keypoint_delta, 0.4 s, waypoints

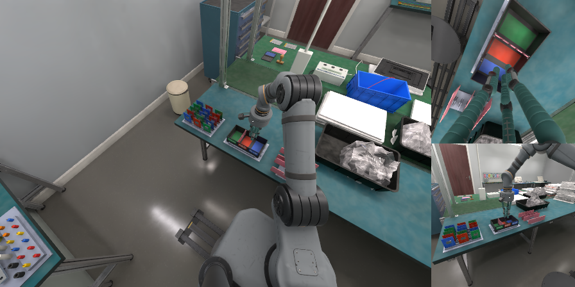R 208 735 517, 0 100 1, -65 -1 76, 17. Base. Camera 1584, 0 84 54, 100 0 0

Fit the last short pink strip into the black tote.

R585503451485499491516499507 B500500500
